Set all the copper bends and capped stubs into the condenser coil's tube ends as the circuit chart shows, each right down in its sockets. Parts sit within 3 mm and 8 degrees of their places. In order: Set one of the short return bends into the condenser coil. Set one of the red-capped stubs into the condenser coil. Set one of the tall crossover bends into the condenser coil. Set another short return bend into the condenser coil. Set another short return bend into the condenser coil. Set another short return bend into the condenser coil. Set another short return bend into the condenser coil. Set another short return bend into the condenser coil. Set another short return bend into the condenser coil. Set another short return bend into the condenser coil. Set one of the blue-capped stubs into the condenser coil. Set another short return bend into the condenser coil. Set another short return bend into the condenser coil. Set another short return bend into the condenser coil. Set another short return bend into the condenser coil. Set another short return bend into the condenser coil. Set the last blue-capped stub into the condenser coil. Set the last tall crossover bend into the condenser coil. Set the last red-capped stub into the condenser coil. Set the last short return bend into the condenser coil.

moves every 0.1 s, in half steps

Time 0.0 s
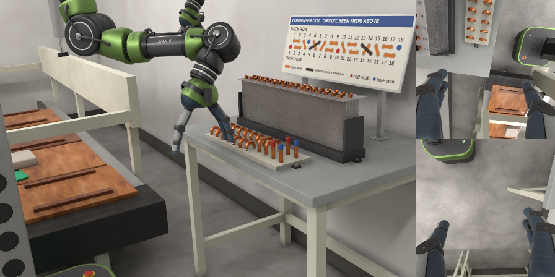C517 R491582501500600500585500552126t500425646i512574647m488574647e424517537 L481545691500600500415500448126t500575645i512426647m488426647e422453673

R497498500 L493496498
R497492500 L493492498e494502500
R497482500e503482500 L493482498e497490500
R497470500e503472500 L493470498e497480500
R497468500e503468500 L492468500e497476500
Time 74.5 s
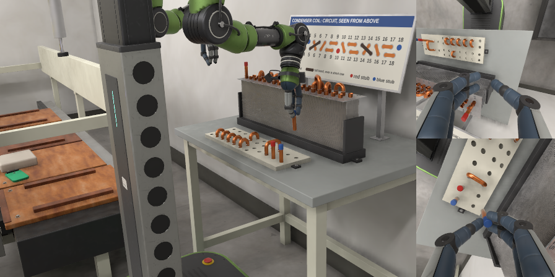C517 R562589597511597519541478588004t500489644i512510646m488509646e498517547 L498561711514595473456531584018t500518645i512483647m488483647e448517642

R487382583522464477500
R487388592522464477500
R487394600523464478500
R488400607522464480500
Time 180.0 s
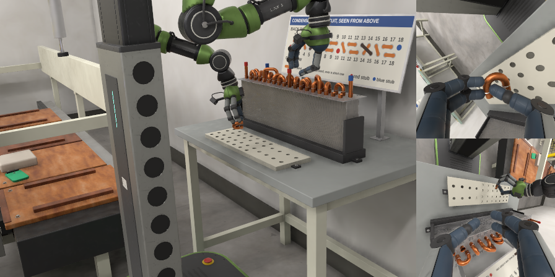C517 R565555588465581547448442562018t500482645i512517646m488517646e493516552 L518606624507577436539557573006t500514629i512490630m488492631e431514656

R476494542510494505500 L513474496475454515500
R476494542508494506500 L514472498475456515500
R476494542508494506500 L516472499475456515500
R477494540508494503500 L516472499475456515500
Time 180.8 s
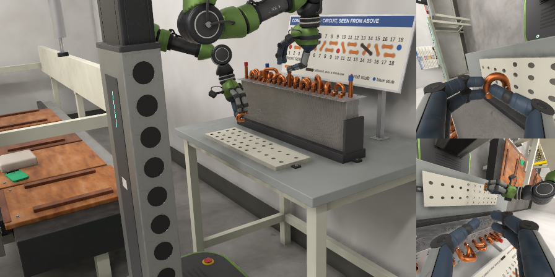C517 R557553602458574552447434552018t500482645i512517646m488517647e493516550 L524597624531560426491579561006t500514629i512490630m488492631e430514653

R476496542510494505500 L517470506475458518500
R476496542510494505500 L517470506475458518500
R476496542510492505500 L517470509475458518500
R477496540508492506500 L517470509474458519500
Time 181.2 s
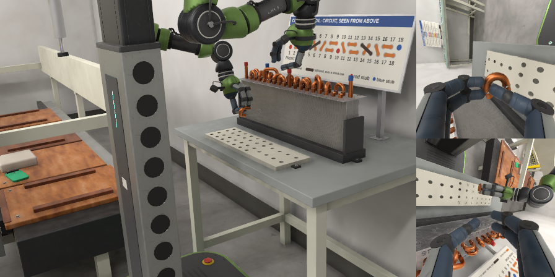C517 R554553609454571554447430547018t500482645i512517646m488517647e494516549 L527592625542554427471584545006t500514629i512490630m488492631e429514651

R476496542508492506500 L517470512472458517500
R475496540508494506500 L517470512472458517500t500498500i500502498
R475496540510494505500 L515472513474460519500
R475496540511494506500 L515472513472460520500
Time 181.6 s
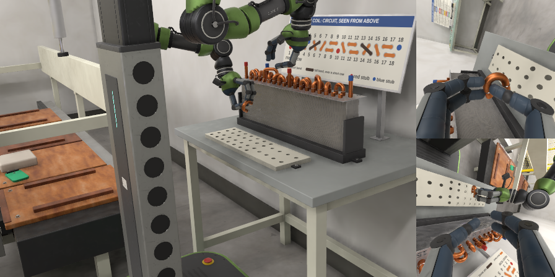C517 R550552615450567555447426542018t500482645i512517646m488517647e495517548 L530588627553549431454585525006t500514629i512490629m488492631e429513649

R476496539511492506500 L514470515472460520500
R477498540512492508500 L514470515472460520500
R479498539514492506500 L512470516472462520500
R477500537514492506500 L511470517471462522500
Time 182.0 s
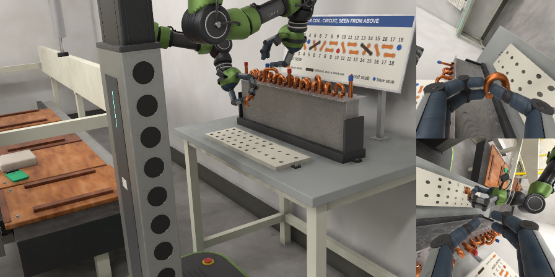C517 R547552621446562557448422535018t500482645i512517646m488517647e497517548 L532583629562545436442581501006t500515629i512490629m488492631e429513647

R479498533514490506500 L509470516471462522500
R481500529512490508500 L508470517469462523500
R484500523512490508500 L507470516469464523500
R487502518511492506500 L506470519469464523500
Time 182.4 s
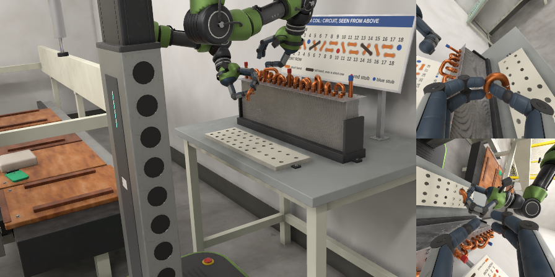C517 R544552626441556558449419528018t500482645i512517646m488517647e498517549 L534579632568544442435573480006t500515629i512490629m488492631e429513645

R488506514511494506500 L505470517468466521500
R488510511510494505500 L505470517467466523500
R487514509 L502470517467468523500
R486516508 L502470517467468526500
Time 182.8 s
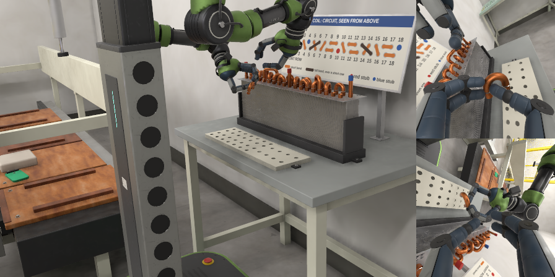C517 R542553628437551558450416521018t500482645i512517646m488517647e499517549 L535574635573544448432557453006t500515629i512490629m488492631e429513643

R486516508 L501470516467470526500
R487514507 L501468516465470527500
R487512507 L499468514464472526500
R488510505 L501468513464472526500
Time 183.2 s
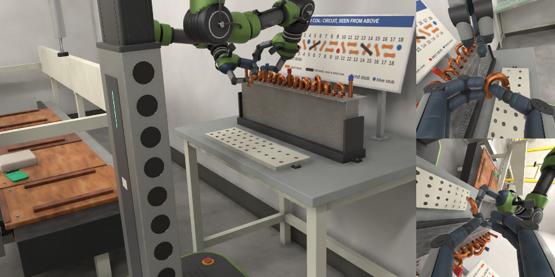C517 R541555629437551559451416521018t500482645i512517646m488517646e498517548 L535570638575546451434539436006t500515629i512490629m488492631e430513641

R491510505 L501476507468478524500
R493508504 L506484503472482520500
L506492500
L504496499490494507500
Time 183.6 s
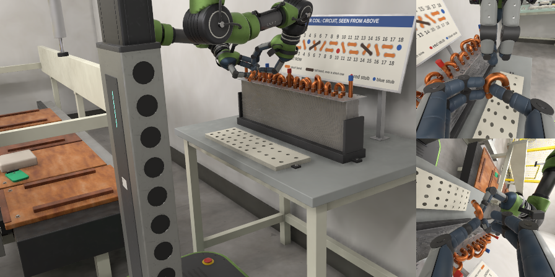C517 R540557630437551559451416521018t500482645i512517646m488517646e498517548 L536567638574547452438520424006t500515629i512490629m488492631e432513641

hold
hold
L499498499t500497499i500501500
hold
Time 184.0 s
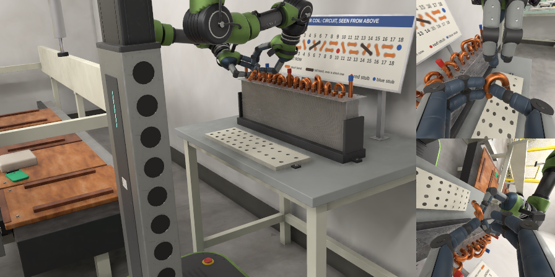C517 R540557630437551559450416521018t500482645i512517646m488517647e498517548 L536567638574547452439519423006t500514629i512490629m488492631e432514641

hold
R499502501503494500500
R500506503503486500500
R498510504506480500500
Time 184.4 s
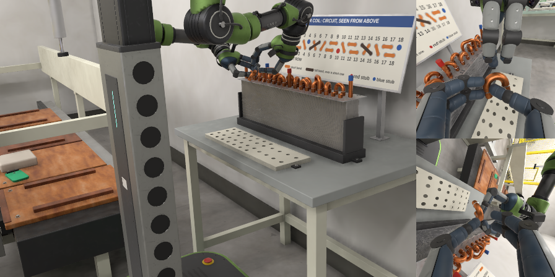C517 R540557630436551557450415519018t500482645i512517646m488517647e499517548 L536566638574547452439519423006t500514629i512490630m488492631e432514641

R498512504504478502500
R498512504507478502500
R498512504506478503500
R493514507504484502500
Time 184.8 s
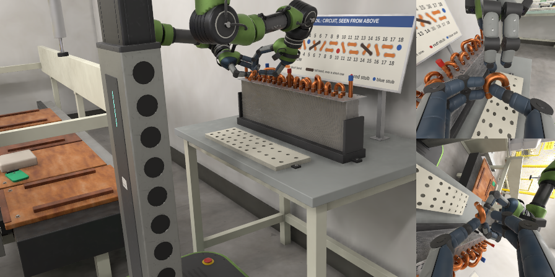C517 R539559631428548550449414510018t500482645i512517646m488517647e502517551 L536567638574547452439519423006t500514629i512490630m488492631e432513641

R487518507
R483518508
R484516507
R487510504
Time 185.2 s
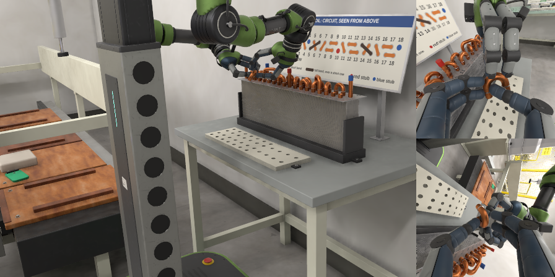C517 R537562632427548548449414508018t500482645i512517646m488517647e503517552 L536567638574547452439519423006t500514629i512490630m488492631e432513641

R491508503
R493504501
hold
hold
hold
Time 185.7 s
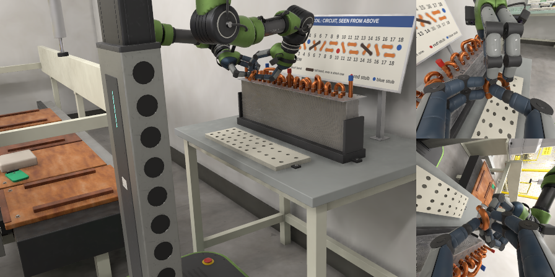C517 R536563633427548548449414508018t500482645i512517646m488517646e503517551 L536567638574547452439519423006t500514629i512490630m488492631e432514641

Rt500503500i500496500m500496500
R500500500501500499500t500504500m500495500
Ri500496500m500495500
Rt500504500i500495500m500495500
Rt500504500m500495500
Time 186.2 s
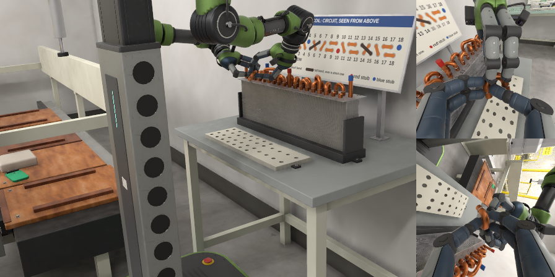C517 R537563633427548549449415507010t500486645i512513647m488512647e503517551 L536567638574547452439519423006t500514629i512490630m488492631e432514641

Rt500499500i500499500m500499500
Rt500503499i500498499m500497499
Rt500505498i500497498m500496498
hold
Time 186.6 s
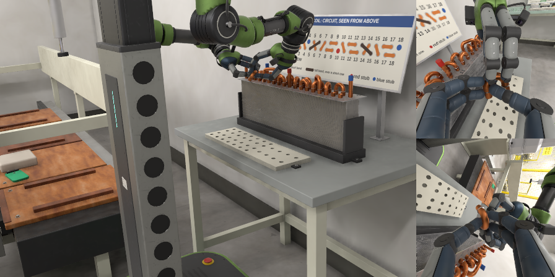C517 R537563633427548549449415507009t500486645i512512647m488511647e503517551 L536567638574547452439519423006t500514629i512490630m488492631e432514641

Rt500505498i500496499m500495498
hold
hold
hold
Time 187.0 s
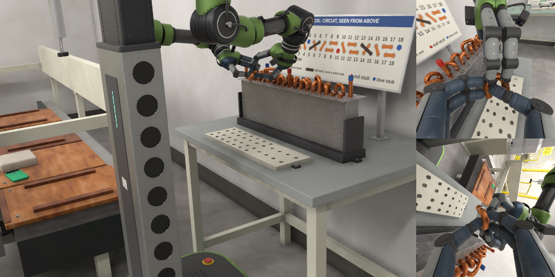C517 R537563633427548549449415507008t500487645i512512647m488511647e503517551 L536567638574547452439519423006t500514629i512490630m488492631e432514641

hold
hold
R500500497
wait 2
R499498499
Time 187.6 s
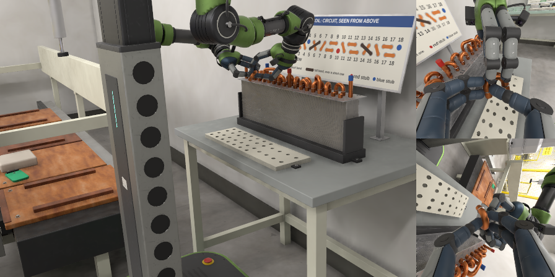C517 R537563633427548549449415507008t500487645i512512647m488511647e503517551 L536567638574547452439519423006t500514629i512490630m488492631e432514641

hold
hold
Lt500499499m500502499
Lt500501500i500501500m500500501
